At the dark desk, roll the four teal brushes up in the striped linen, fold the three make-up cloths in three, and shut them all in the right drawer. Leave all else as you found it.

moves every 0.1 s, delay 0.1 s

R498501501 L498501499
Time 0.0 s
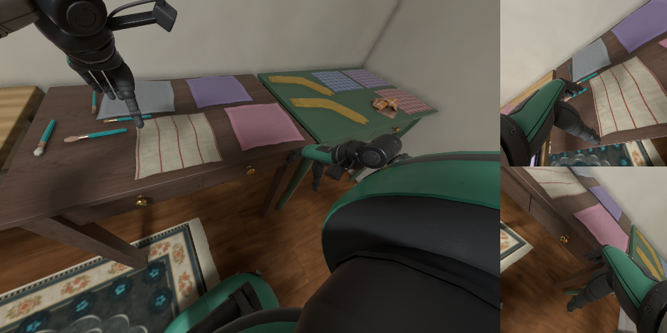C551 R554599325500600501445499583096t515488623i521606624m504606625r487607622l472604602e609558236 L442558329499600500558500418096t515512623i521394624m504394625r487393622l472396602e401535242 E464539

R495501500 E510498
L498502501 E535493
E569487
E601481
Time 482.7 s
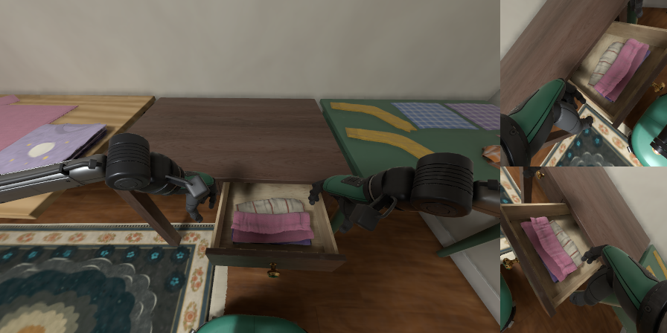C547 R546594297503600494452507587074t515503624i524591625m506594625r490540566l478539559e627539230 L471594300499597476458478412018t515476624i515430625m507457574r490459566l479461559e382541258 E503532

R523502501511489499500t500505500i500494500m500495500
R522502501512489499500t500505500i500494500m500495500
R520503500512489499500t500505500i500494500m500495500
R519503500512489499500t500504500i500495500m500495500
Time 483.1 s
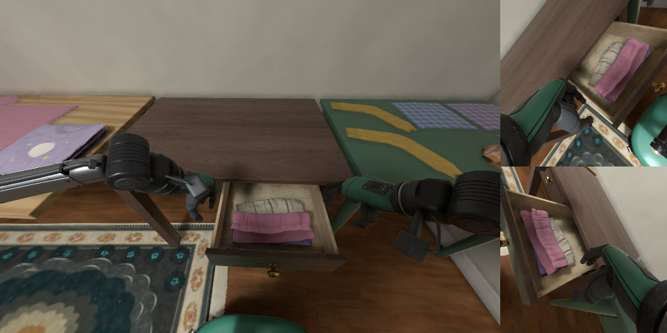C547 R555594299504599511438494578060t515510624i524583625m506588625r490540566l478539559e629532216 L471594300499597476458478412018t515476624i515430625m507457574r490459566l479461559e382541258 E503532

R518503500511489499500t500504500i500495500m500495500
R517503500512489498500t500504500i500495500m501495500
R515504500512489496500t500504500i500495500m501495500
R514504499512490495500t500503500i500496500m500495500
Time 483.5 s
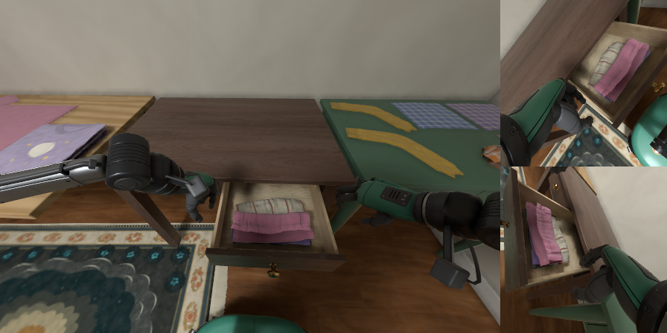C547 R562596299502596527427483566049t515515624i524576625m506582625r490540566l478539559e628526207 L471594300499597476458478412018t515476624i515430625m507457574r490459566l479461559e382541258 E503532

R513504497512491494500t500504500i500496500m500495500
R512504495512492493500i500496500m500495500e496492487
R511505494512492493500t500504500i500496500m500495500e496492489
R512506494512492493500t500504500i500496500m500495500e496483495
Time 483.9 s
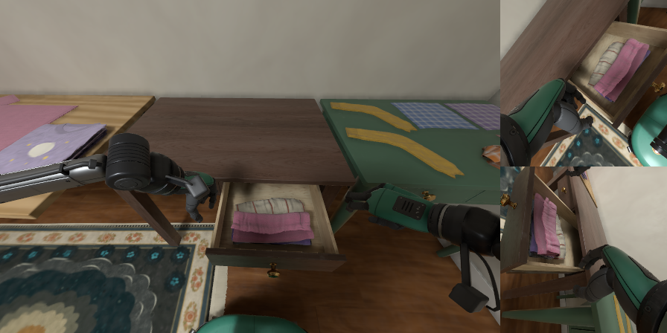C547 R568597299505590544417479552039t515519624i524571625m506576625r490540566l478539559e627522202 L471594300499597476458478412018t515476624i515430625m507457574r490459566l479461559e382541258 E503532

R512506493511492493500t500504500i500496500m500495500e495470506
R510506493510492494500t500504500i500496500m500495500e495466515
R508506492511492494500t500504500i500496500m500495500e496474514
R508507491512492493500t500504500i500496500m500495500e497486508
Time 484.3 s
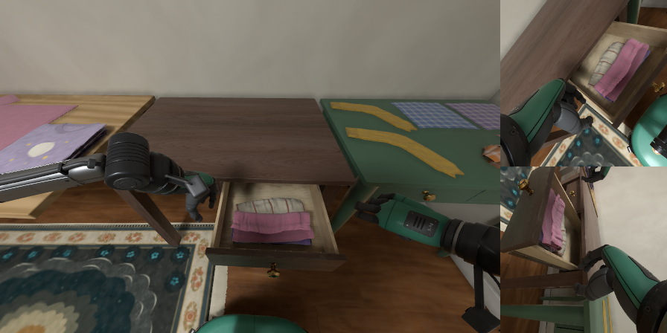C547 R572599297506581558411479539029t515524624i524566625m506569625r490540566l478539559e625512203 L471594300499597476458478412018t515476624i515430625m507457574r490459566l479461559e382541258 E503532

R509508489512492493500t500504500i500496500m500495500e498495502
R507509488512492493500t500504500i500496500m500495500e499499502
R505509488512492493500t500504500i500496500m500495500e501502500
R503511487512492493500t500504500i500496500m500495500
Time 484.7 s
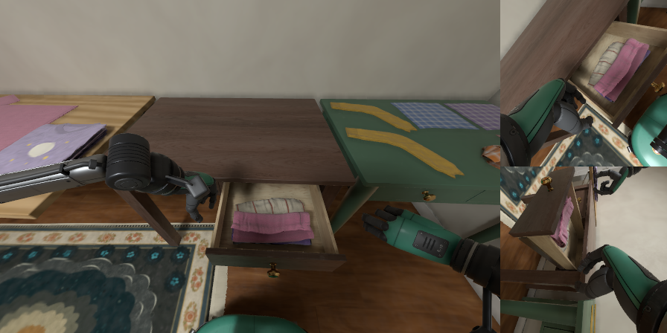C547 R575602294506569572405481526019t515528624i524561625m506563625r490540566l478539559e624509205 L471594300499597476458478412018t515476624i515430625m507457574r490459566l479461559e382541258 E503532

R502512483513493492500t500504500i500496500m500495500
R501515479513495492500t500504500i500496500m500495500
R499517476513496492500t500505500i500495500m500495500
R498520474513496492500t500505500i500495500m500495500
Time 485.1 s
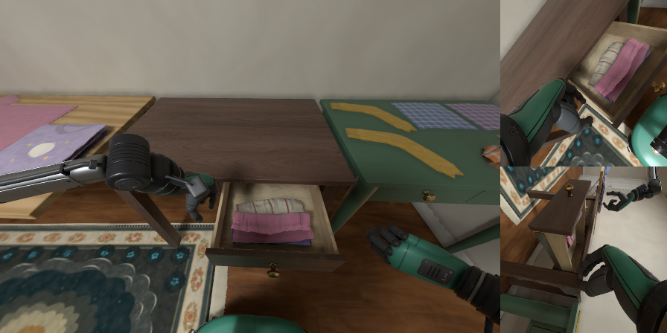C547 R576606288505554584402487514008t515533624i524556625m506557625r490540566l478539559e625512205 L471594300499597476458478412018t515476624i515430625m507457574r490459566l479461559e382541258 E503532

R497521473514496491500t500505500i500495500m500495500
R496522473514496492500t500505500i500497500
R493522476512497493500t499505500
R488523479509497494500t500502499i499498499m500499499
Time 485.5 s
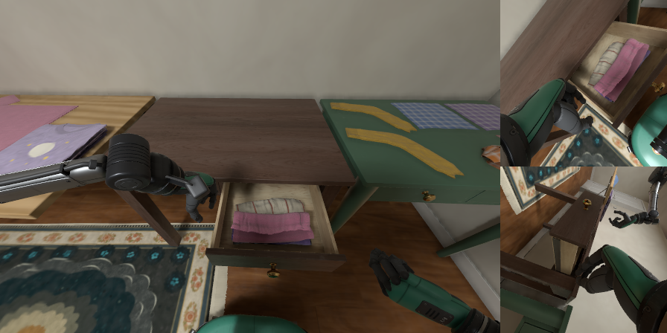C547 R575613277505535593400496507000t516539624i524551626m506551625r490540566l478539559e627519207 L471594300499597476458478412018t515476624i515430625m507457574r490459566l479461559e382541258 E503532

R476525482507498496500t501514494i498493497m499493496r500500499l501500499
R464526483505499498500t503523490i497489495m499489494r500500497l501500497
R457522486503500500500t501514495i498494497m499494497
R456517491502500500500t500503499i499498499m500499500r500500497l501501497
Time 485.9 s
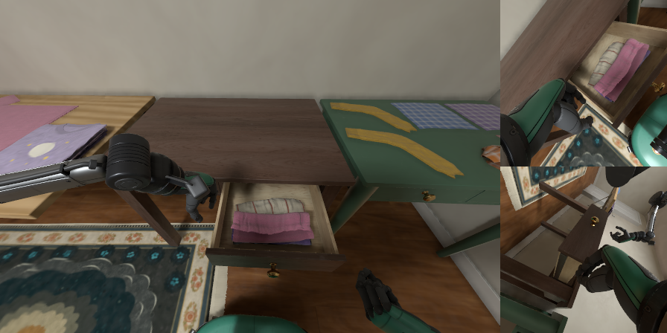C547 R566622270505524597400500505000t515543623i524549625m506549624r490540565l479539558e629534212 L471594300499597476458478412018t515476624i515430625m507457574r490459566l479461559e382541258 E503532

R455512497t500501499i499499500m499500500r500500497l501501497
R454509502501499500500
R456505507r500501498l500501498
R461504509l500501500
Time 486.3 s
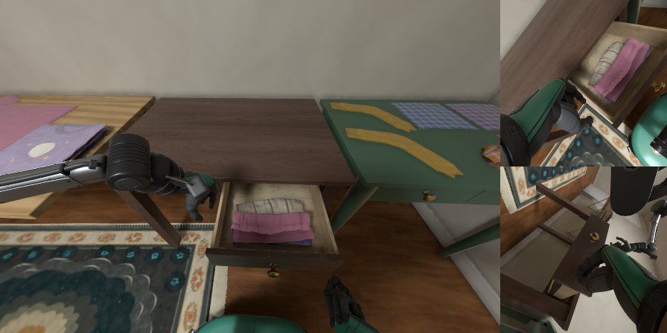C547 R549628268505521598400500505000t515542623i524550625m506550625r490540561l479540555e627551217 L471594300499597476458478412018t515476624i515430625m507457574r490459566l479461559e382541258 E503532

R469502509500500500500
R477501507
R487500505
R495500502
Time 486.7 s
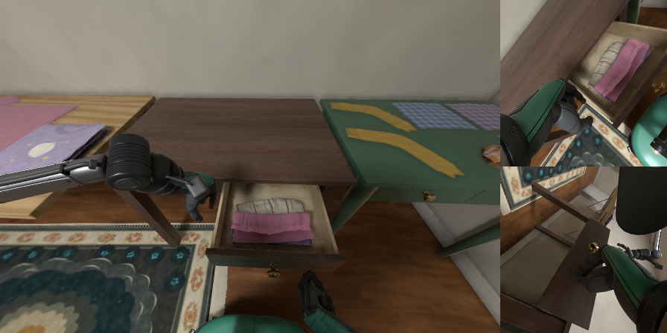C547 R536629271505521598400500505000t515541623i524550625m506550625r490541560l479541554e623562220 L471594300499597476458478412018t515476624i515430625m507457574r490459566l479461559e382541258 E503532

Rt500503500m500499500
hold
Rr500500501
R500500501
R500501503502500500500t500503499l500499500
R500501507
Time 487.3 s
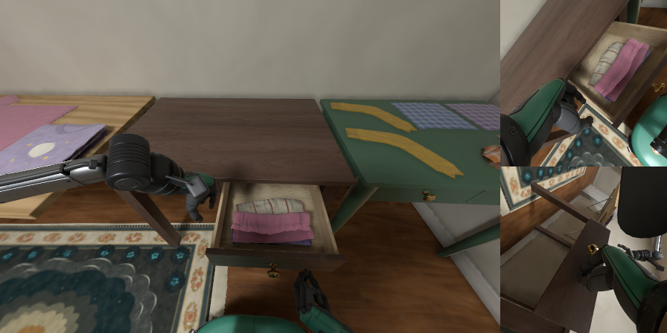C547 R534629272505521598400500505000t515542624i524550626m506550625r490541561l479541555e623563220 L471594300499597476458478412018t515476624i515430625m507457574r490459566l479461559e382541258 E503532

R501501510503500500500
R501501512
R501501514
R503500519
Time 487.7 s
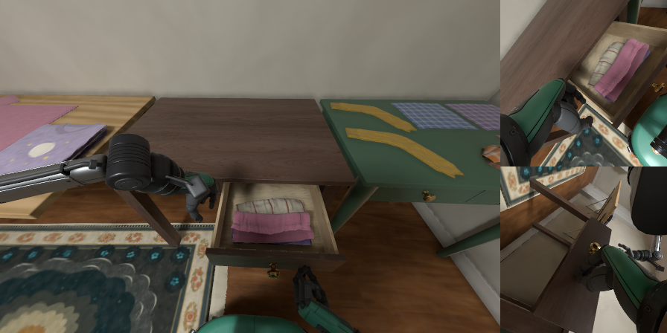C547 R534629274505518598400500505000t515541624i524550626m506549624r490541561l479540555e622564222 L471594300499597476458478412018t515476624i515430625m507457574r490459566l479461559e382541258 E503532

R504500525t501515494i498493497m499495498l500500501
R504499528t504529486i496486493m499489494r500501499l500501500e500499510
R504499528t506538477i494481489m498483490r500501498l500501498
R503499526i495482490r500500497
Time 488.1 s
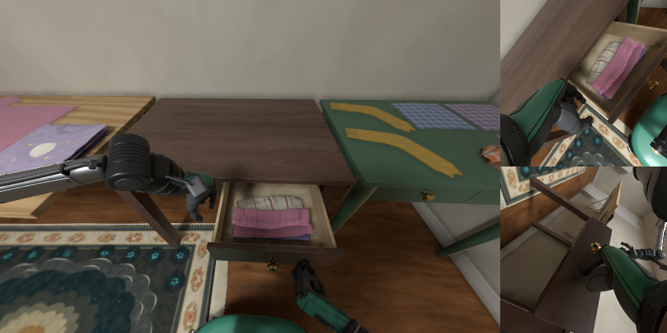C546 R534630279505518598400500505000t515543623i523549625m505547623r490541561l478540555e622564223 L471594300499597476458478412018t515476624i515430625m507457574r490459566l479461559e382541258 E503532

R502498526t506534479m499486492r499501497
R502498526i494483491l500501498
R503498527r500501498
R503498527
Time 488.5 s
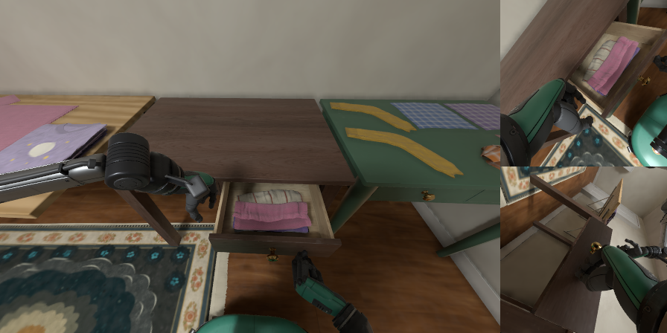C547 R535630285504519598400500504000t516547622i524548624m505544621r490542557l478541552e622564225 L471593300499597476458478412018t515476624i515430625m507457574r490459566l479461559e382541258 E503532

R503498527r500501499
R503498527
R503498527
R503498528
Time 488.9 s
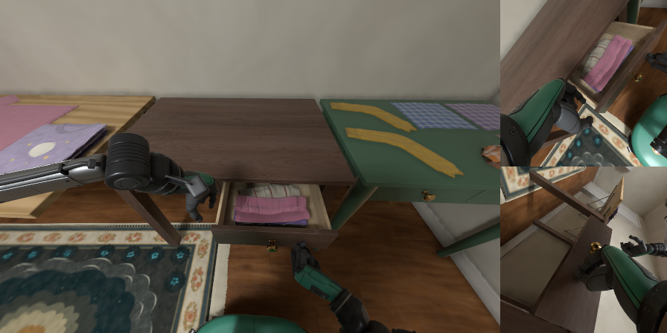C547 R535630291504519598400500504000t516547622i524548624m506544621r490543556l478542551e621564227 L471593300499597476458478412018t515476624i515430625m507457574r490459566l479461559e382541258 E503532

R503498528
R503498527
R503498527
R503498527
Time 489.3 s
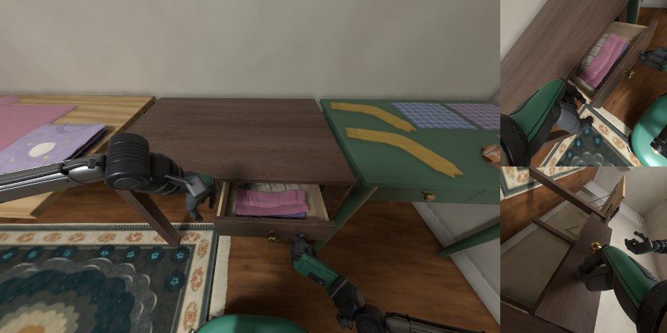C547 R535630298504519598400500504000t516547622i524548624m506544621r490543556l478542551e621565229 L471593300499597476458478412018t515476624i515430625m507457574r490459566l479461559e382541258 E503532

R504498528
R504498527
R504497526
R503497523
